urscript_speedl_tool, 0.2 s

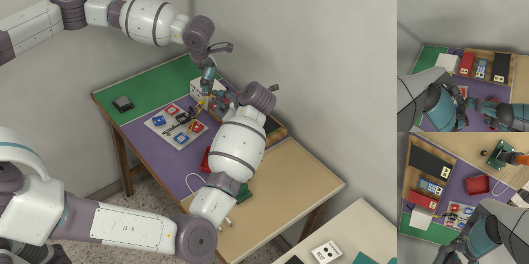R 68 964 1052, -53 14 84, -10 97 -22, 0, tips 21 47 153, 25 69 156, 9 56 78. L 36 972 1066, -4 87 -49, -15 -49 -86, 0, tips 25 -49 133, 28 -65 136, 9 -56 79. Base. Camera 1234, 1 74 68, 100 -1 0

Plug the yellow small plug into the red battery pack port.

speedl(in_tool([0.000, 0.000, 0.000, 0.00, 0.00, 0.00]), a=5) # right
rq_move(255) # right
set_thumb([-0.010, -0.030, 0.005]) # right
set_index([-0.008, 0.029, 0.008]) # right
set_middle([0.000, 0.000, 0.000]) # right
speedl(in_tool([0.000, 0.000, 0.000, 0.00, 0.00, 0.00]), a=5) # left
rq_move(255) # left
set_thumb([0.000, 0.000, 0.000]) # left
set_index([0.000, 0.000, 0.000]) # left
set_middle([0.000, 0.000, 0.000]) # left
set_base([0.000, 0.000, 0.00])
